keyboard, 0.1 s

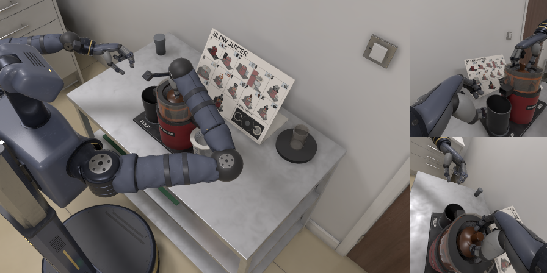R -95 973 929, 1 100 2, -16 -2 99, 32, tips 15 23 125, 24 70 125, 6 71 125, -10 40 65, -22 40 59. L -296 1013 1081, 57 72 -40, -79 35 -50, 28, tips 15 -25 124, 24 -68 126, 6 -68 125, -10 -40 66, -22 -39 60. Base. Camera 1245, 1 80 60, 100 -1 0

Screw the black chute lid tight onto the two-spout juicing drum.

R> r3 z3 thumb 0 -4 0 index 0 3 0 middle 0 3 0 little 1 0 0
